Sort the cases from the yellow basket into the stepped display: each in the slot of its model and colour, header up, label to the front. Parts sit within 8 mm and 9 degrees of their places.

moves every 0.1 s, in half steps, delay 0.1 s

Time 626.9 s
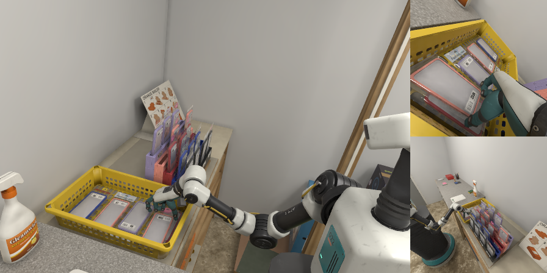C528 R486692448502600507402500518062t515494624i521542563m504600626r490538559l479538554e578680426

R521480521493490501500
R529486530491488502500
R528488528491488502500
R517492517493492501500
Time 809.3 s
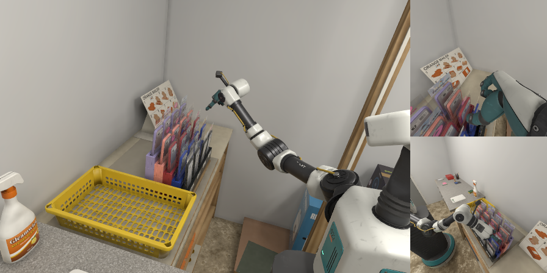C528 R524618563443580520521490597059t515502624i521542564m504609625r490538559l479538554e584626472

hold
hold
hold
hold
Rt500495500i500499502r500500504l501500504
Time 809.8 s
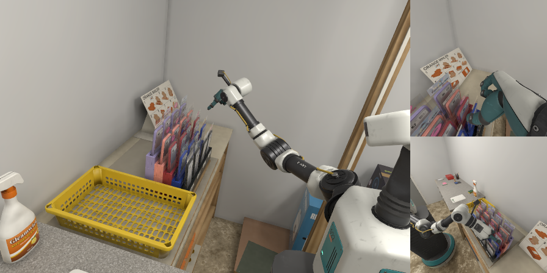C528 R525617562443580520521491597058t515503624i521542564m504610625r490538559l479538554e587626473

Rt502498501i500499503
Rt502498501i501500504r500500504
Rt501497501i501500504r499500505l499500504
Rt500495500i501500504l499500504
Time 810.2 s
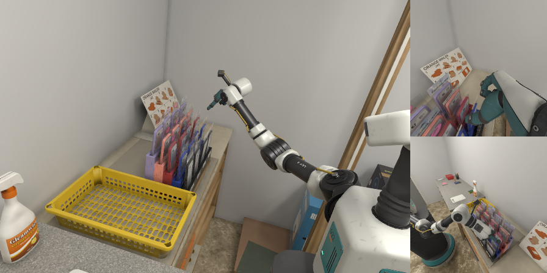C528 R525617562443580520521491597061t516500625i521541567m504610625r490538563l479537558e587626473

Rt499493499i501501504r498500505l499500504
Rt499491498i501501505r499501505l499500504
Ri500501504r499501505l499500504
Ri500501504r500501505l499501504
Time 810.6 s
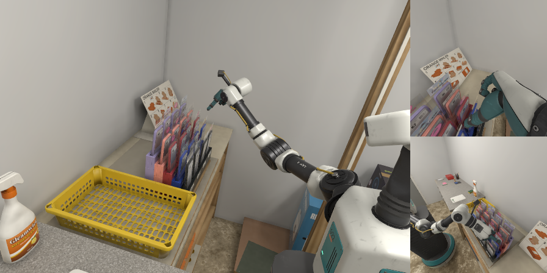C528 R525617562443580520521491597070t515490624i523542572m504610625r488538569l477537563e587626473

Ri500501504r500501505l500501504
Ri500502505r500501505l500501504
Ri500502505r500502505l500501504
Ri500502504r500502505l500502504
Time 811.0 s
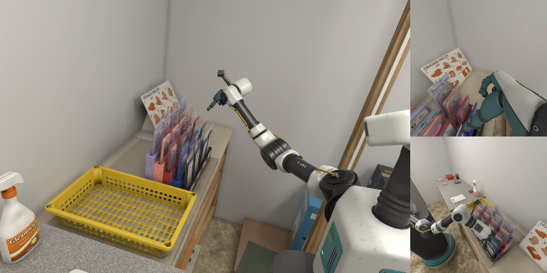C528 R525617562443580520521491597074t515488623i522543578m504610625r488539576l476538569e587626473

Ri500502504r500502505l500502504
Ri500502504r500502505l500502504
Ri499503504r500503505l500502504
Ri499503504r500503505l500502504
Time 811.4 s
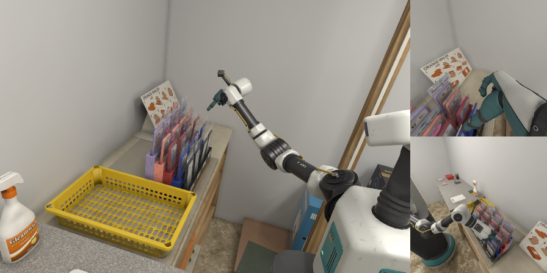C528 R525617562443580520521491597075t515488623i522546583m504610625r488541582l476540574e587626473

Ri500503504r500503505l500503504
Ri500503504r500503505l500503504
Ri500503504r500503505l501503504
Ri500503504r501504505l500503504
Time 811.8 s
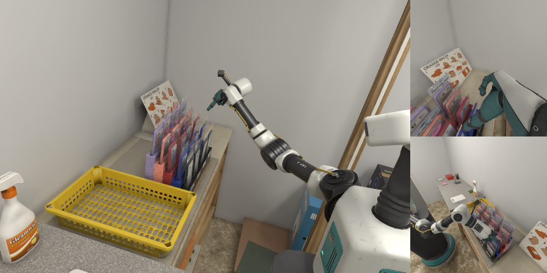C528 R525617562443580520521491597077t515488623i522549588m504610625r488545588l476544579e587626473

Ri500504504r501504505l500503504
Ri500504504r501504504l500503504
Ri500503504r500504504l500504504
Rr500505504l500504504
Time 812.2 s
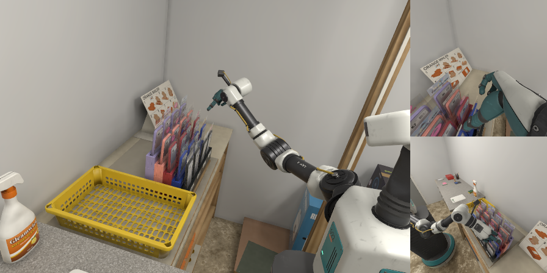C528 R525617562443580520521491597079t515488623i522554593m504610625r489550594l477547584e587626473

Ri500501502r500505504l500504503
Ri500501502r500505504l500504503
Ri500500502r500505504l500504503
Ri500500502r500505504l500505503
Ri500500502r500506504l500505503
Ri499501502r500506503l500505503
Ri499501502r500506503l500504502
Ri500501502r499506503l500503502
Ri500500502r499506503l500502502
Ri500500502r500506503l500502502
Ri500501502r500507502l500502502
Ri500501502r500506502
Ri500501502r500504502l500502502
Ri500501502r500502502
Ri500501502r500502502
Ri500501502r500502502l500501501
Ri500501502r500502502l500501501
Ri500501502r500502502l500502501
done
